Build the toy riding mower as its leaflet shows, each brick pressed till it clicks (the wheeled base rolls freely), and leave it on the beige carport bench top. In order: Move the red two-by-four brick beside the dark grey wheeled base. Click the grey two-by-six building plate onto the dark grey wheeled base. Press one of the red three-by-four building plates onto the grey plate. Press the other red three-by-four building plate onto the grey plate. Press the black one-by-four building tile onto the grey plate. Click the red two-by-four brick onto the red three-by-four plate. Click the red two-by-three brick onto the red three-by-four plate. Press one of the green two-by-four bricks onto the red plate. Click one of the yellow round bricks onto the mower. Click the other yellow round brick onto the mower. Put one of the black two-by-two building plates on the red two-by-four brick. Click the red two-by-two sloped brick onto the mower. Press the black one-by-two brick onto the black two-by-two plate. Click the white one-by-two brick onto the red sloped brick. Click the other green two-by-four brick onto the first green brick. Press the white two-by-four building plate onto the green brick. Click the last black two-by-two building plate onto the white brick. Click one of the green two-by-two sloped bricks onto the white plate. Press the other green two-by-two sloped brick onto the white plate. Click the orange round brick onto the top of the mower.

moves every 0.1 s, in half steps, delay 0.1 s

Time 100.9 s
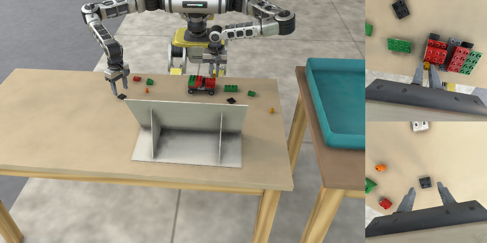C540 R421726576500600500439500421056e387657639 L532720595500600501401500514014e602651588

L500506496
L500504498
L500506500
L500508500
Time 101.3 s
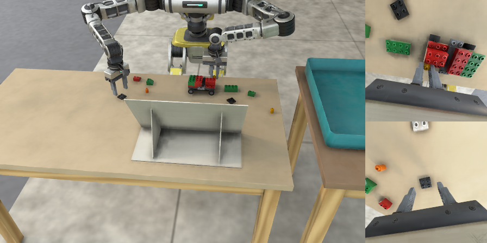C540 R421726576500600500439500421056e387657639 L532722595500600500401500514014e602652587

L500510500
L500512500
hold
L502508500500500498500
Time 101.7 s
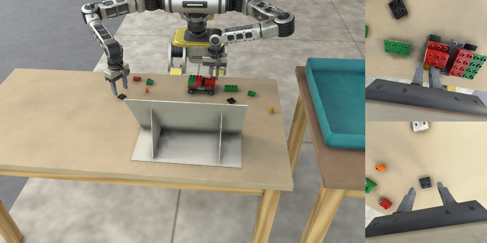C540 R421726576500600500439500421056e387657639 L531723595500600500401500514014e602652587

hold
hold
hold
L502504500
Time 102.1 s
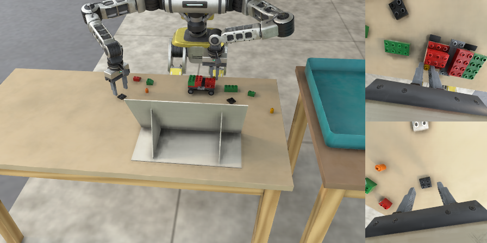C540 R421726576500600500439500421056e387657639 L532723595500600500401500515014e602652587

L502502500500500500515
L500500500500500500512
hold
L500500500
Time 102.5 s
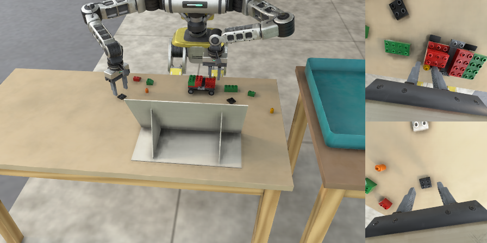C540 R421726576500600500439500421056e387657639 L532723595500600500401500514026e602652587

L500492500
L500446500
L506404495500504500500
L537418468500526500500
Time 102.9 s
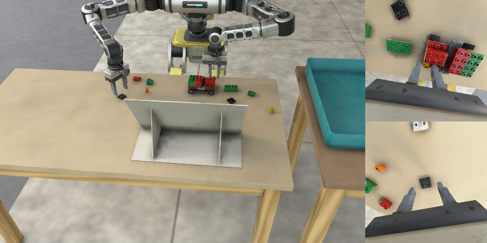C540 R421726576500600500439500421056e387657639 L532715594500600500401500515026e603647588

L570458440500552500514
L590486421502564500500e577494558
L595500417502568500500
L595508417500572500500
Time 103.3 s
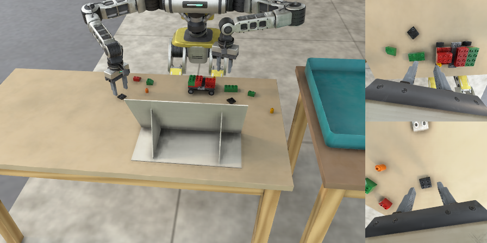C540 R421726576500600500439500421056e387658639 L547707581500600500414500551040e618645600

L595516417498572500500
L595522417498570500500
L593526419500570500500
L591532419500572498500
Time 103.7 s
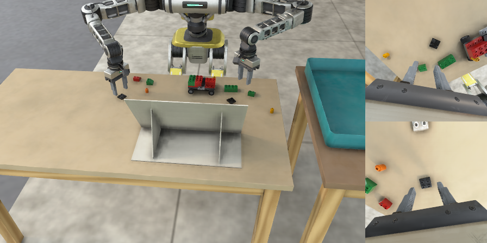C540 R421726576500600500439500421056e387658639 L568711563499600500451499587040e625648607

L590542421498572498500e500508500
L584554424498570500500
L575562433498566500500
L544550459498542498500
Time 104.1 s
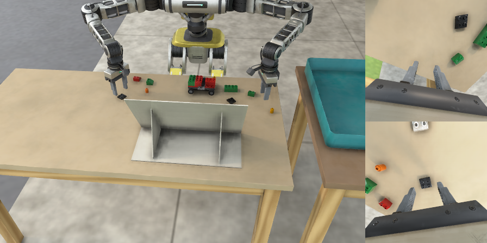C540 R421726576500600500439500421056e387657639 L588721546500600501502499600040e624652606

L512528484
hold
L498504500500502500500
hold
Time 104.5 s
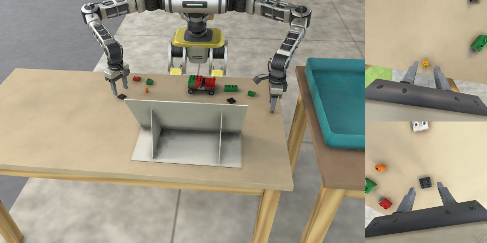C540 R421726576500600500439500421056e387657639 L591726543500600500514500599040e623653605

hold
L500512500
L500526500
L500528502
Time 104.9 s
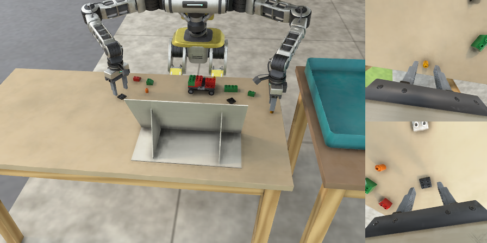C540 R421726576500600500439500421056e387657639 L591727543500600500515500599040e623653605

L500524500
L500516500
L500510500500498500460
hold
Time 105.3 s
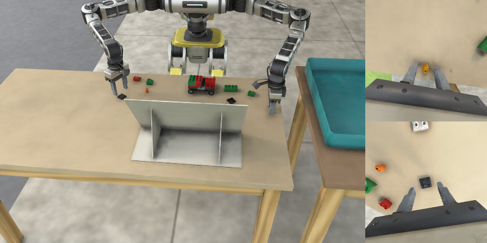C540 R421726576500600500439500421056e387657639 L591732543500600500515500599040e623655604

hold
hold
L496494502500498500500
L474464515500478500500
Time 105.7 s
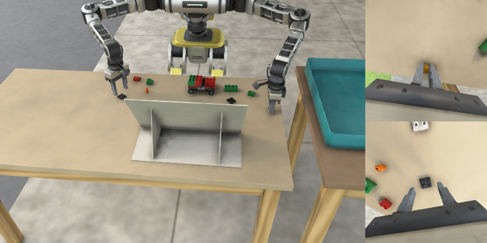C540 R421726576500600500439500421056e387657639 L591733543500600500514500599014e623655604

L447434530500454500500
L427434545500440500500
Re500502500 L412450554500432500500e495476494
L404462557500428500500
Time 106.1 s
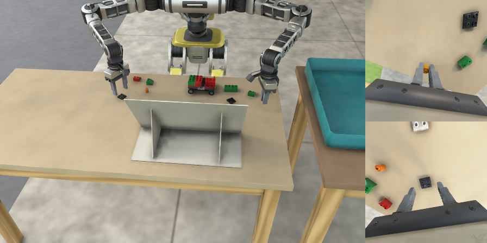C540 R421726576500600500439500421056e387658639 L579721550500600499478501598014e623650605

L400470560502428500500
L400478560502428500500
L400484560500428500500
L400488562500428500500
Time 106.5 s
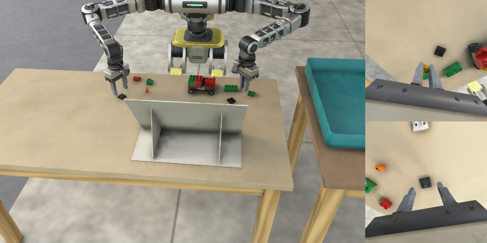C540 R421726576500600500439500421056e387658639 L557715563501600500431501572014e617648598

L398494562500428502500e442492454
L398502560500428502500e430494452
L406510557502432500500
L442512535502456500500
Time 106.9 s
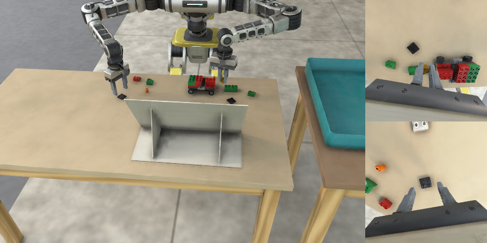C540 R421727576500600500439500421056e387658639 L534714577500600500404500527014e602648588

L481510510
L500508500
hold
hold
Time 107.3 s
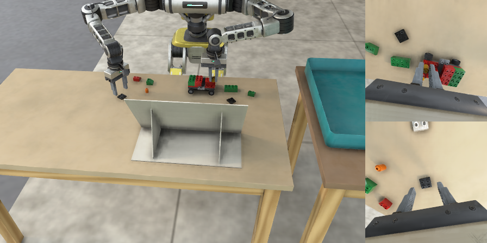C540 R421726576500600500439500421056e387658639 L529716580500600500401500515014e600649587

hold
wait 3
R502514500 L500508500
R502528500e503504494 L502518500
R500532502e503502494 L500522500
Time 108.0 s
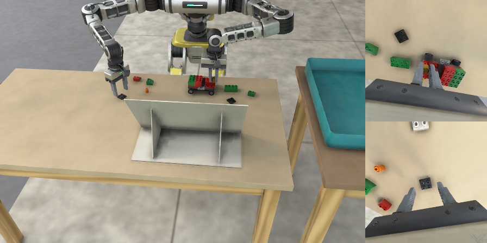C540 R421729576500600500439500421056e387658638 L530718580500600500401500515014e600650587

R500526500 L500522500
R500518500 L500518504
R500510500 L500510504
L500504504
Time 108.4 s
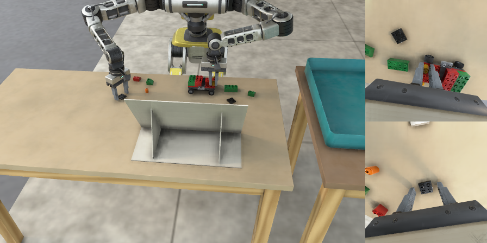C540 R421733576500600500439500421056e388659638 L530721580500600500401500515014e600651586

L500504502
L500506500
L500508500
L500510500
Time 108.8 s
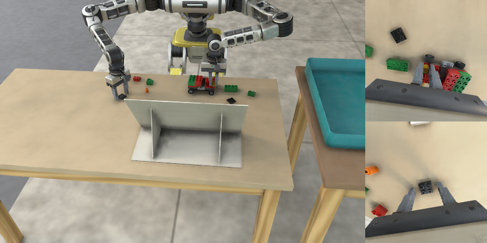C540 R421734577500600500439500421056e388659638 L530722580500600500401500515014e600652586

L500514500
hold
hold
hold
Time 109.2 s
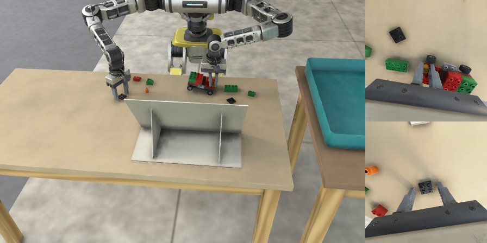C540 R421734577500600500439500421056e388659638 L529723580500600500401500515014e600652586

hold
hold
hold
L502504498
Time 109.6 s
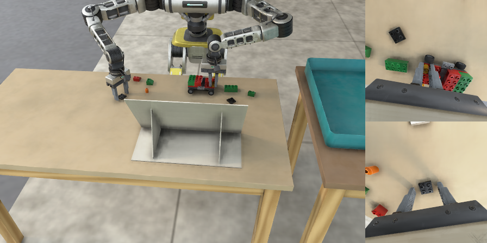C540 R421734577500600500439500421056e388659638 L529723580500600500401500515014e600652586

R500500500500500500460 L502502498500500500514
R500500500500500500460 L502500498500500500512
R500500500500500500460 L500500500
hold
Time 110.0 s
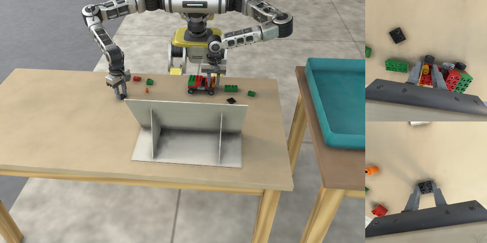C540 R421734577500600500439500421031e388659638 L530724580500600500401500515026e600653586

R506494499500498500500 L500492500
R537466504500494500500 L504458498500496500500
R574436510500488500500 L513424492500490500500
R600436515500482500500 L538424478500474500500
